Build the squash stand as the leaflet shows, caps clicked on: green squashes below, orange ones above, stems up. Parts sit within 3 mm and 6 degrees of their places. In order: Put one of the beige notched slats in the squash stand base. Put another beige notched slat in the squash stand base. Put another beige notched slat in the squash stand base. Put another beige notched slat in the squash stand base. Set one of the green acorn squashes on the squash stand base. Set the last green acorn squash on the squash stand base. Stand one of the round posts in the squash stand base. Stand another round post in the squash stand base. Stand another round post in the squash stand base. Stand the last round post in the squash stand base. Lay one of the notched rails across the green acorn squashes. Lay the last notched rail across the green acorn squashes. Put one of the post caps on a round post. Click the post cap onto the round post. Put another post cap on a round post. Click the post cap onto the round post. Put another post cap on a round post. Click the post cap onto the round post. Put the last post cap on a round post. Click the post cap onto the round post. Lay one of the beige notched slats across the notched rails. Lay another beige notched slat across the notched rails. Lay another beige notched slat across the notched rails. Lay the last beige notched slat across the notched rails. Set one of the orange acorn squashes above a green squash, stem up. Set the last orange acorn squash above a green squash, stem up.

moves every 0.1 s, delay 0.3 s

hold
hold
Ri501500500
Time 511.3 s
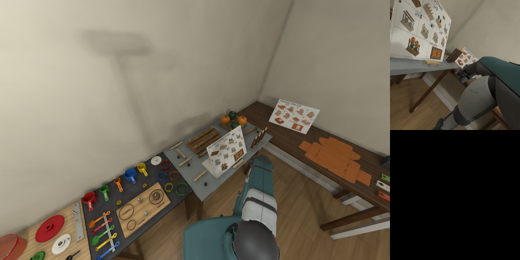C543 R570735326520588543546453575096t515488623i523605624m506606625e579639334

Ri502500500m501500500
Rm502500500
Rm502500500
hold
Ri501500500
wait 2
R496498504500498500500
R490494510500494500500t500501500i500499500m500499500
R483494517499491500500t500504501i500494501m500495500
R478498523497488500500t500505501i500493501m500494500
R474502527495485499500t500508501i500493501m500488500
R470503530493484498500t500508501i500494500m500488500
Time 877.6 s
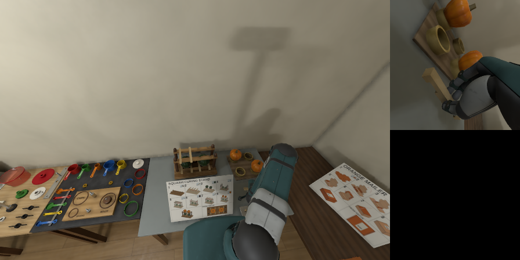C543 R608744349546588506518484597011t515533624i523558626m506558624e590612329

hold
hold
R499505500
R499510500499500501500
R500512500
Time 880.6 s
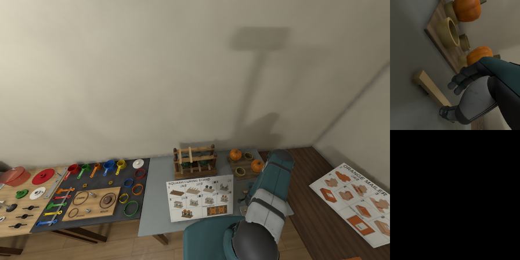C543 R609750349547588506518484597034t515523624i524571626m506571625e592619329

hold
R503492500500501502500
R507484501499503504500
R516480503498506507500
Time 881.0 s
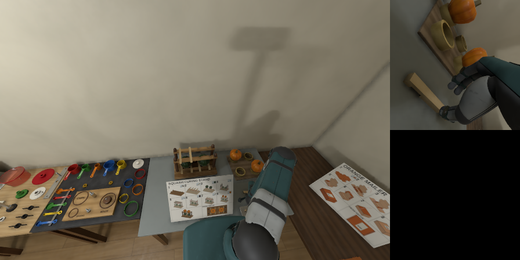C543 R609747349547588506518484597034t515523624i524571626m506571625e592616329

R523481505498509509500
R523485505498509509500
R518490503498507507500
R510495501499504504500
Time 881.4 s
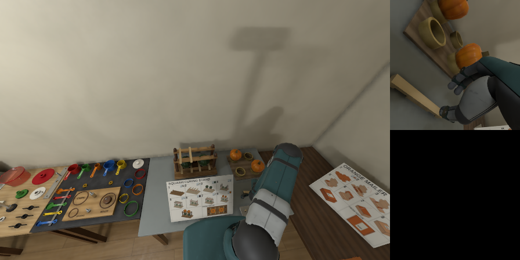C543 R613741350541591501525487596034t515523624i524571626m506571625e593609327

hold
hold
hold
B497500505
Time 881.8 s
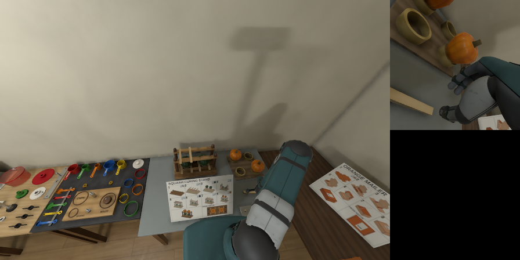C543 R619737351533594497535491593034t515523624i524571626m506571625e595601324

B488500519
B476499537
R499498498 B468499551
R499498498 B466498554
B471499547
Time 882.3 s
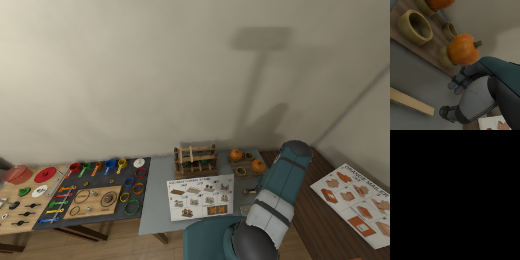C544 R619738350533594496535491593034t515523624i524571626m506571625e595601322

B480499531
B491500513
R501501501 B492500508
B488500509
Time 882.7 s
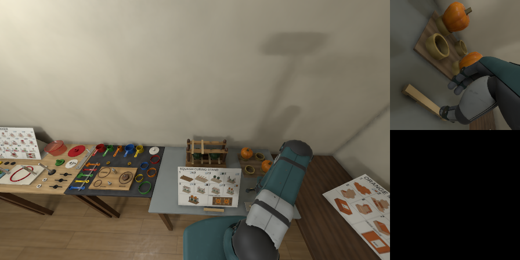C543 R619737351533594497534491593034t515523624i524571626m506571625e595601325

B489500509
hold
hold
hold
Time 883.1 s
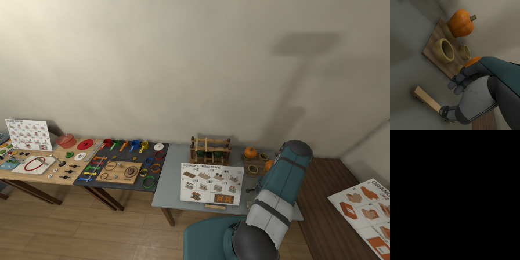C544 R619738350533594496535491593034t515523624i524571626m506571625e594601322

hold
hold
hold
hold
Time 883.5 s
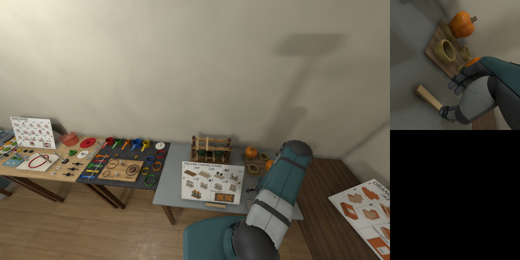C544 R619738350533594496535491593034t515523624i524571626m506571625e595601323

hold
hold
R500499499t500499500i500501500m500501500
R501496500500502502500t500494500i500506500m500506500
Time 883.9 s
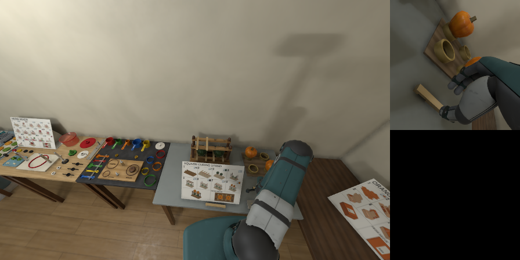C543 R619737351533594497535491593034t515523624i524571626m506571625e595601324

R504494502501504504500m500506500
R509497503502508507500
R514503503502511509500m500502500
R517511503502513510500
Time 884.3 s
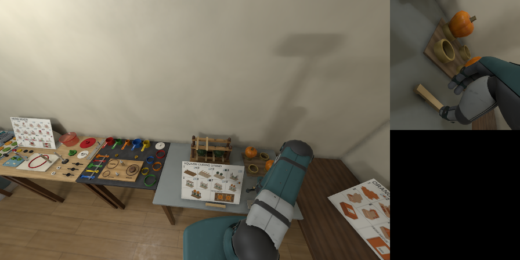C543 R619737351532595496536492593037t515521624i524573626m506572625e595600323

R518516504502514511500
R518519504502513510500
R516519503502512509500
R512517503501510507500
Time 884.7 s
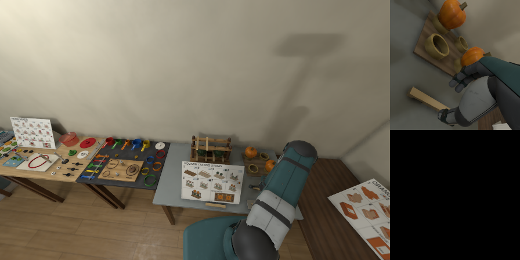C543 R624738352520598495550494587045t515517624i524577626m506577625e597600322

R508513502501507505500
R504507500
hold
hold
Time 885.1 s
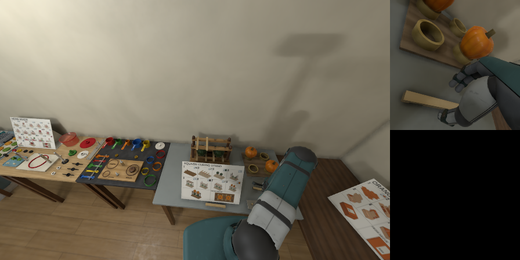C543 R630746353505600496565500576046t515517624i524577626m506577625e600607320

hold
R500508500
R499515500
R499518500
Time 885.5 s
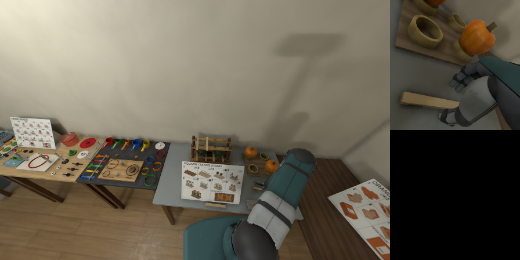C543 R631748354503600496567501574046t515517624i524577626m506577625e600608320

R500516500
R500510500
hold
hold
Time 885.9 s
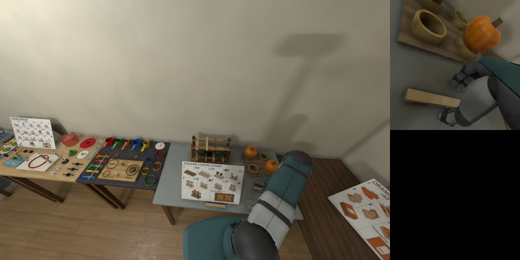C543 R630753353503600496567501574046t515517624i524577626m506577625e601613320

Rt500505500i500494500m500495500
hold
Rt500505500i500494500m500495500
Rt500504500i500494500m500495500
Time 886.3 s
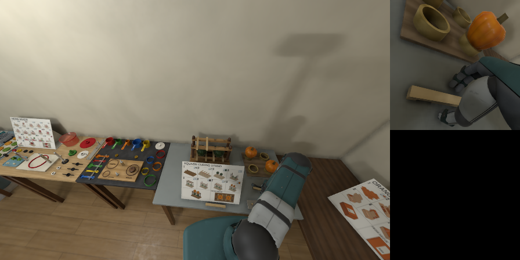C543 R630755353503600496567501575045t515517624i524577626m506577625e601616321

Rt500504500i500494500m500495500
Rt500504500i500494500m500495500
Rt500504500i500494500m500495500
Rt500504500i500494500m500495500
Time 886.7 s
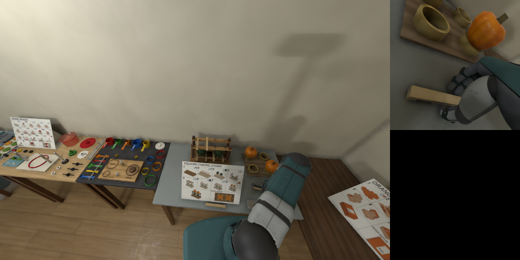C543 R630755353504600496567501575032t515523624i524569626m506570625e601616321

Rt500504500i500494500m500495500
Rt500505500i500493500m500495500
Rt500505500i500493500m500495500
Rt499500500i500493500m500497500
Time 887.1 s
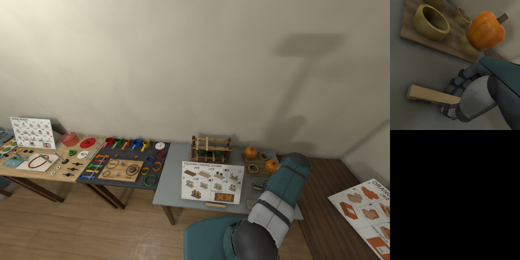C543 R630755353504600496567501575021t515527624i524561626m506564625e601616321

Rt500502499i499497499m500499499
Rt500507498i499497498m500498498
Rt501513497i499497498m500497498
Rt502513497i499495498m500496499
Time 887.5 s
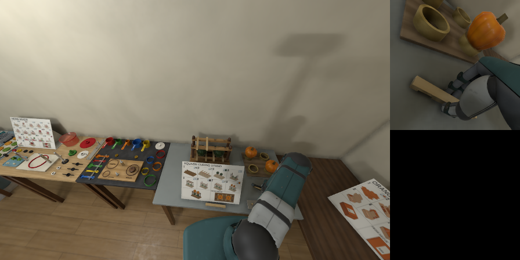C543 R630755354504600496567501575015t515528625i524555627m506560626e601616321

Ri499494498
Rm500495498
Ri498493497
hold
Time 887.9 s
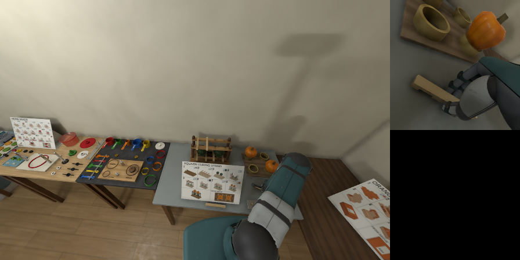C543 R630755353503600496567501575012t515531624i524556626m507560625e601616321

hold
R500494500
R500487501
R499475502500501502500
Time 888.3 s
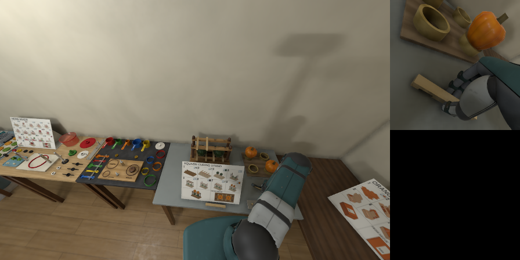C543 R630755353504600496567501575012t515531624i524556626m507560625e601616321

R496465503500503504500
R492456507501507508500
R486452512501510511500
R481453518501511513500
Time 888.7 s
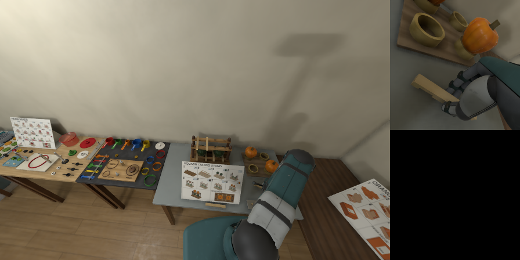C543 R630748354502600496568502574012t515531624i524556626m507559625e600610320

R477456523500511514500
R473459526499510514500
R470462527498509513500
R468465529498509512500
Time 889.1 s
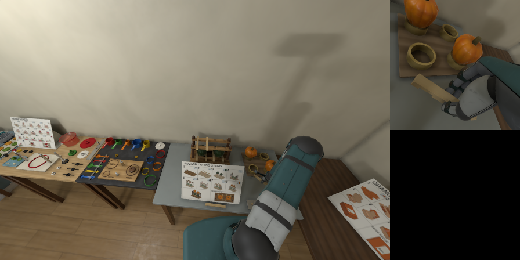C543 R623729360486599499576511564012t515531624i524556626m507559625e595591320

R466466531497509512500
R465469532496509511500
R464471533496509510500
R463472533496509510500
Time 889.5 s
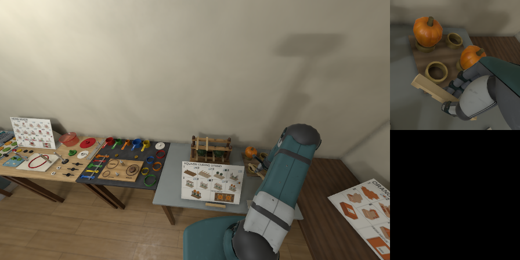C543 R610713371468595500581527553012t515531624i524556626m507559625e584578321

R463473534495509509500
R463475533494509508500
R462477534494509507500
R460479535493509507500
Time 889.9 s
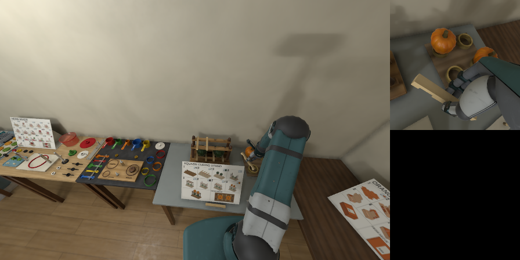C543 R595700385454589500582542540012t515531624i524556626m507559625e574571323

R460481535493510506500
R460483535492511505500m499497499
R459485535491512504500
R459489536491513503500
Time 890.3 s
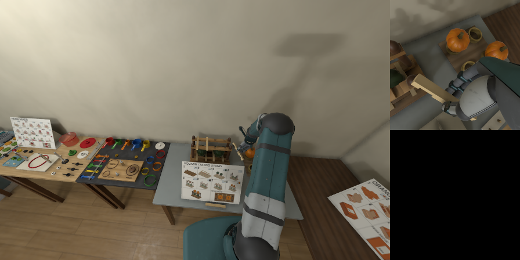C543 R579690399445584499581554524012t515531624i524556626m507559625e564571327

R459495536490514502500
R462503533490515501500
R466511530490515500500
R474521524492513499500
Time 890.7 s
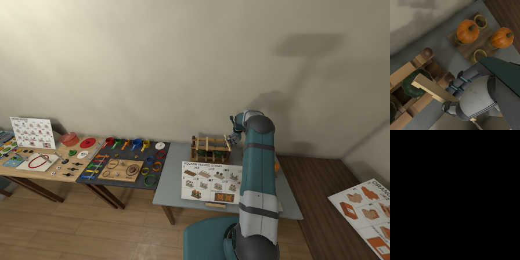C543 R562685415440580499580560502012t515531624i524556626m506560625e556579334

R481530517494510499500
R490531509
R496526504
R500515502
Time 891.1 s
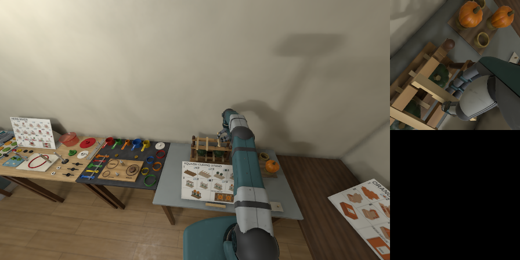C543 R549691426440580500578559477012t515531624i524556626m506560625e549601344

hold
hold
hold
R500492496
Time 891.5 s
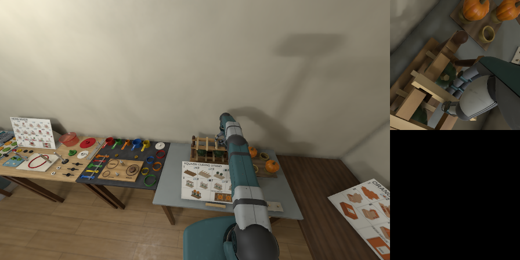C543 R546700428440580501577558474012t515531624i524556626m506560625e547616346

R500485490
R500479479
R499476469
R498475462
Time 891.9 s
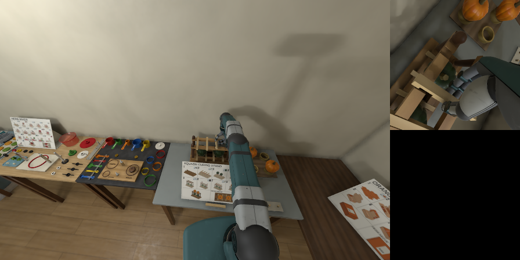C543 R547698427440580501577558475012t515531624i524556626m506560625e547613346

R498476459499501500500
R499478458
R499480459
R499484465
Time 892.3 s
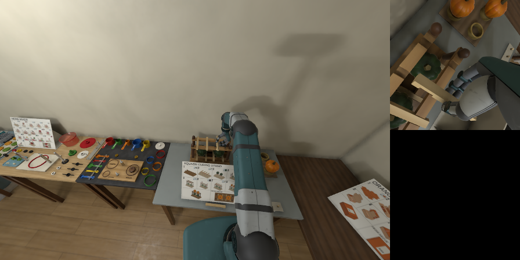C543 R546689414440580502577558475012t515531624i524556626m506560625e547589341

R499489473
R499495486
hold
R500500500
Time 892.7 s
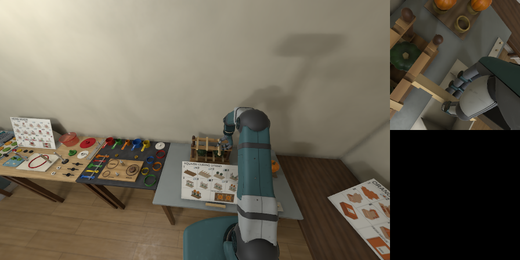C543 R546681399440580502577558474012t515531624i524556626m506560625e547570331

R500500500
B501500500
B510500504
B525500509
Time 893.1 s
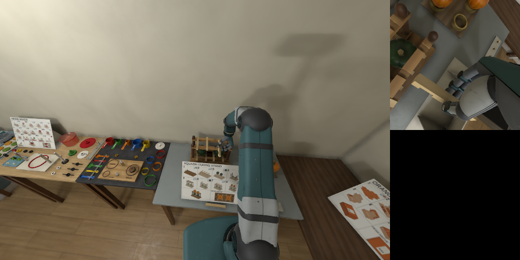C543 R545680395440580501577558474012t515531624i524556626m506560625e547567328

B540500514
B548501517
B549501519
B540500514
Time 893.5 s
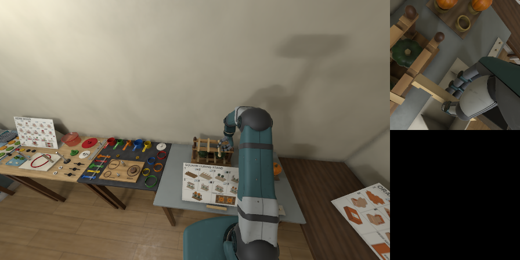C543 R545679396440580502577558474012t515531624i524556626m506560625e547567328

B526500508
B507500504
B488500498
B470500493
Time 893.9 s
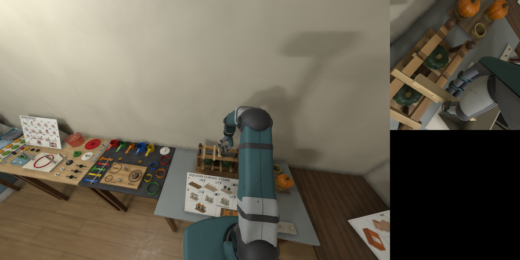C544 R545680395440580501577558473012t515531624i524556626m506560625e547567326

B457500490
B450500488
B452500487
B462500489
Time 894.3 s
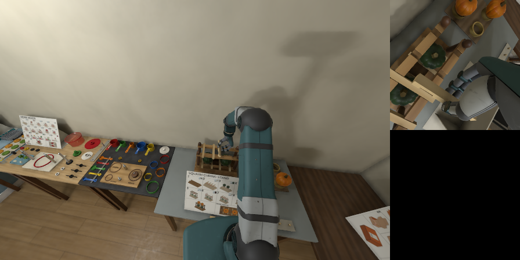C544 R545680395440580501577558473012t515531624i524556626m506560625e547567327

B478500493
hold
Rt500512496i499494498m500497499
hold
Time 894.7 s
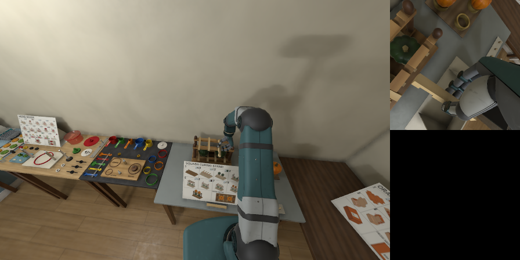C543 R545680396440580501577558474012t515531624i524556626m506560625e546567331

hold
hold
B502500505
Ri499493498 B508500519
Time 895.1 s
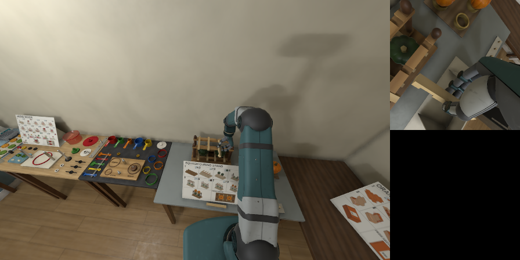C544 R545680395440580501577558473012t515532624i524556626m506560625e547567328

Rt502510498 B516501536
R498501501 B521501547
B520501545
B514500532
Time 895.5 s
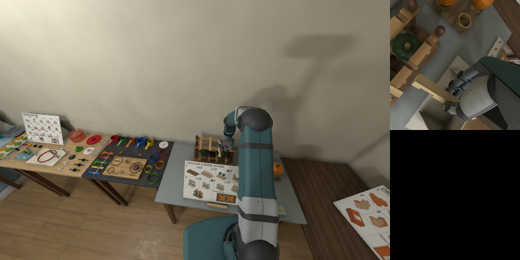C543 R545680396440580501577558474012t515532624i524557626m506561625e547567328

hold
R503498497
hold
hold
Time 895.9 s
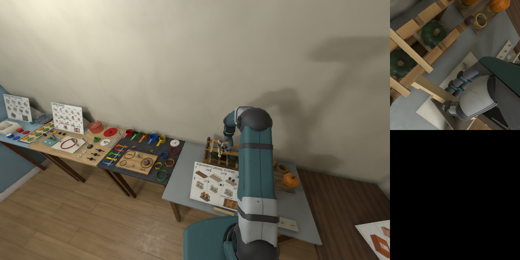C544 R545680395440580501577558473012t515531624i525556626m506561625e547567327

hold
hold
hold
R507497504500501500500
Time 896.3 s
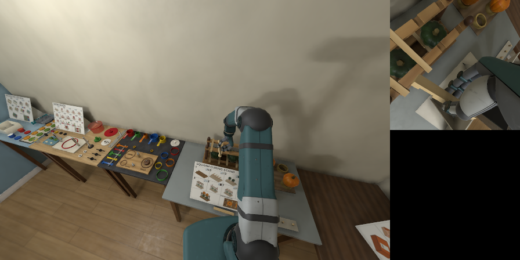C543 R545680395440580501577558473012t515531624i525556626m506561625e547567328

R514497510500502500500
R525506517500503500500
R535516523500504500500
R539524525499505501500
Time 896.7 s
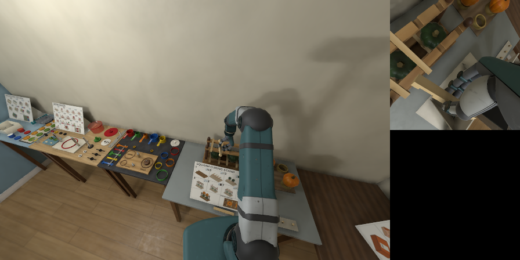C543 R547679397440580502577558473012t515531624i525556626m506561625e547568329

R539528526500505500500
R537530526500504500500
R535530524501504500500
R527526518501503500500
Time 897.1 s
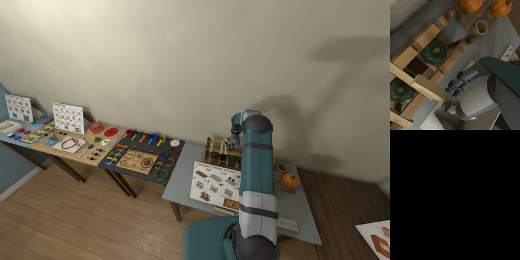C543 R560685405440580504575558468012t515531624i525556626m506561625e554578334

R518520512t502511497
R509511506
R502504502
hold
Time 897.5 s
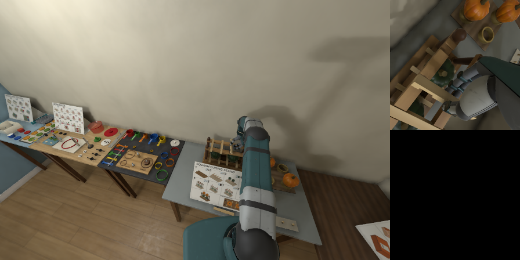C543 R575698414439579507573559464012t515531624i525556626m506561625e562598341

hold
hold
hold
R500503501499502500500
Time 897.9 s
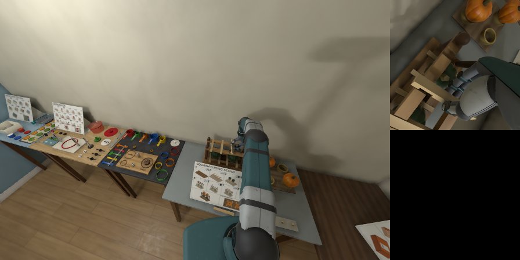C543 R576700416440579507573559464012t515531624i525556626m506561625e563603342

R499507501498503500500
R499508501
R500506501
hold
R500501500t503511497i498492497
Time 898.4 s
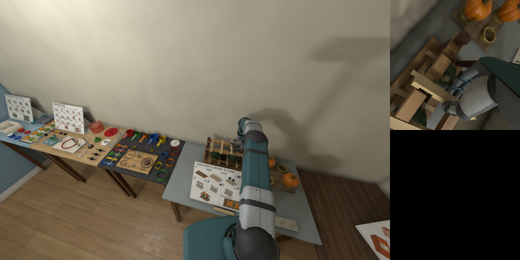C543 R576701416440579508572558462012t515531624i525556626m506561625e563605342

R500501499
R499501498
R500501499
R500501500
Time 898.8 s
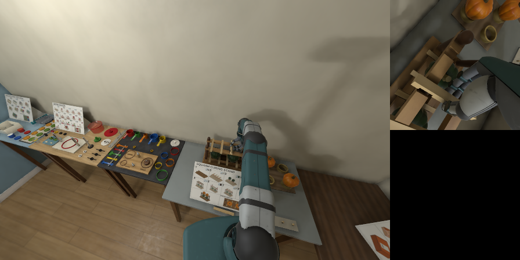C543 R576703416440579508572558461012t515531624i525556626m506560625e563607342

hold
hold
R500500500
hold
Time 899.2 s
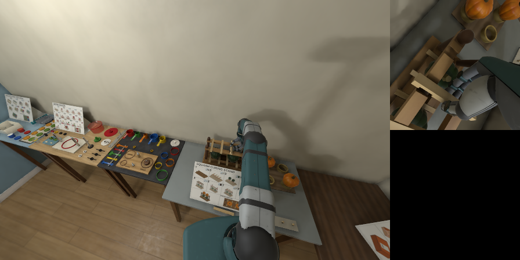C543 R576703416440579508572558462012t516531624i525556626m506560625e563606342

hold
R500501500
R500502500t501508498i498494498m500497499
Rt500503499i499498499m500499499
Rt500499500i500501500m500501500
Rt500497500i500503500m500504500
